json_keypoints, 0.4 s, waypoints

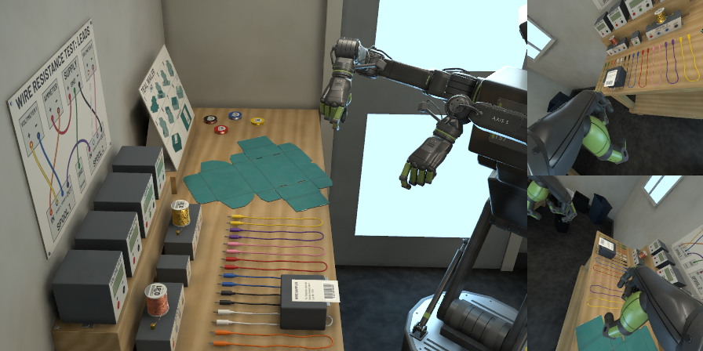R 424 -399 301, 2 3 -100, 93 36 2, 34, tips 16 13 113, 16 79 110, 6 44 74, -10 40 66, -21 39 60. L 467 -112 242, -1 1 -100, -98 22 1, 33, tips 17 -13 112, 16 -79 111, 6 -44 74, -10 -40 66, -21 -39 59. Base. Camera 1663 454 1051, -62 -58 -53, -68 73 0
{"right": {"points": [422.5, -402.8, 420.7, 399.4, -409.0, 300.1, 449.4, -389.7, 301.4], "thumb": [15.9, 13.0, 113.1], "index": [15.7, 79.2, 110.0], "middle": [6.0, 43.9, 74.3], "ring": [-9.8, 40.3, 66.4], "little": [-21.3, 39.1, 59.6]}, "left": {"points": [467.9, -113.1, 362.5, 441.2, -106.1, 242.7, 493.0, -117.6, 242.2], "thumb": [16.5, -13.5, 111.8], "index": [16.0, -79.2, 111.4], "middle": [6.0, -43.8, 74.5], "ring": [-9.8, -39.9, 66.4], "little": [-20.9, -39.3, 59.4]}, "base": [0.0, 0.0, 0.000]}

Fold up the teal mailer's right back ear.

{"right": {"points": [455.7, -408.5, 355.7, 441.8, -415.9, 234.6, 477.8, -388.1, 237.3], "thumb": [15.7, 17.8, 107.0], "index": [15.9, 75.2, 106.4], "middle": [6.0, 43.9, 73.2], "ring": [-9.8, 40.3, 65.4], "little": [-20.7, 38.7, 59.9]}, "left": {"points": [470.2, -153.0, 271.7, 447.1, -143.3, 151.9, 491.8, -161.9, 151.5], "thumb": [16.0, -17.1, 107.5], "index": [16.4, -76.2, 107.5], "middle": [6.0, -43.8, 74.4], "little": [-20.7, -39.4, 59.5]}}
